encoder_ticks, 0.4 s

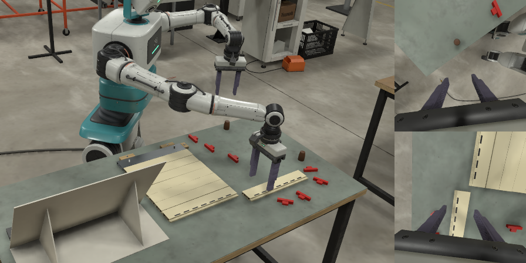R joints 85 26 -88 32 -92 86 -38, 634 -342 61, -1 0 -100, -70 71 1, 82. L joints 96 41 -94 106 94 -94 -6, 431 189 127, -3 10 -99, -95 -32 0, 68. Torso joints 393. Base. Camera 580 -1685 1006, -12 85 -50, 98 18 8
3012,2341,1050,2417,998,3032,1618,82,3141,2510,973,3259,3114,976,1982,68,393,0,0,2048

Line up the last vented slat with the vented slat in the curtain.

3004,2343,1050,2420,996,3021,1616,82,3141,2510,974,3258,3114,976,1982,68,393,0,0,2048
